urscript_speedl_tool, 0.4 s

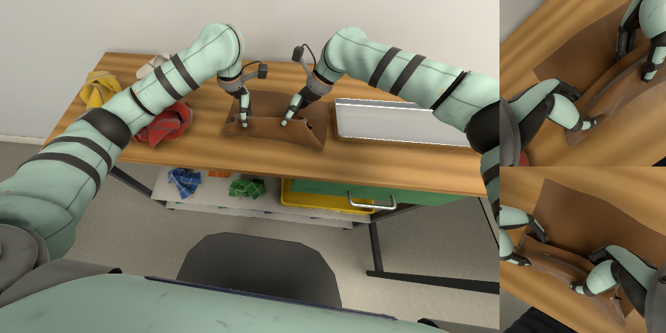R 81 429 334, -59 48 -65, 7 84 55, 22, tips 13 23 104, 19 61 106, 3 55 105. L -20 439 347, 10 78 -62, -10 -61 -79, 27, tips 13 -19 105, 18 -59 105, 3 -59 106. Base. Head 8 55. Camera 1314, -2 90 43, 100 2 0

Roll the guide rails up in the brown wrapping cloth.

speedl(in_tool([0.000, 0.000, 0.000, 0.00, 0.00, 0.00]), a=5) # right
rq_move(234) # right
set_thumb([0.000, 0.000, 0.000]) # right
set_index([0.000, 0.000, 0.000]) # right
set_middle([0.000, 0.000, 0.000]) # right
speedl(in_tool([0.000, 0.000, 0.000, 0.00, 0.00, 0.00]), a=5) # left
rq_move(185) # left
set_thumb([0.001, -0.007, -0.001]) # left
set_index([0.000, 0.000, 0.000]) # left
set_middle([0.000, 0.003, 0.001]) # left
set_base([0.000, 0.000, 0.000])
set_head([0.00, 0.00])
